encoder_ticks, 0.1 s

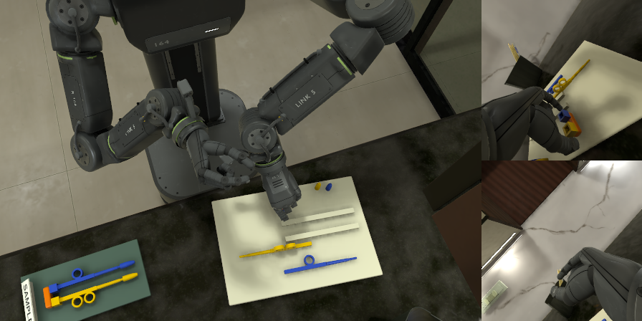R joints 34 15 -37 132 -13 -64 124, 521 -6 263, 58 81 7, 80 -59 8, 6, tips 13 26 104, 13 52 105, 5 37 62, -8 33 55, -18 33 50. L joints 113 20 -126 110 62 -68 95, 526 75 34, 0 21 -98, -100 0 0, 36, tips 13 -6 104, 12 -72 105, 5 -36 62, -8 -34 55, -19 -34 48. Torso joints 656. Base. Camera 764 -100 898, -38 14 -91, 32 95 0
2432,2220,1625,3555,1904,1320,3463,6,13,26,104,13,52,105,5,37,62,-8,33,55,-18,33,50,3339,2272,616,3296,2749,1276,3129,36,13,-6,104,12,-72,105,5,-36,62,-8,-34,55,-19,-34,48,656,0,0,2048

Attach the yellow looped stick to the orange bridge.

2486,2299,1631,3519,2061,1317,3390,10,12,23,104,12,55,105,5,37,63,-8,34,56,-18,33,50,3366,2294,633,3305,2778,1273,3108,36,13,-6,104,12,-73,105,5,-36,62,-8,-33,56,-18,-33,50,656,0,0,2048
